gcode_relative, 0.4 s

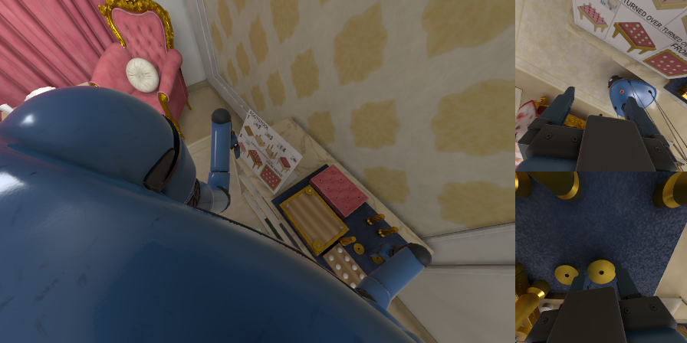R 431 -406 49, -1 0 -100, -12 -99 0, 47. L 427 447 230, 0 0 -100, 0 -100 0, 94. Base. Camera 84 36 945, 40 28 -87, 57 -82 0

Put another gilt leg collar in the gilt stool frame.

T1 G91 G1 X37.1 Y99.7 Z42.2 A0.1 B-0.1 C27.3 S41.6
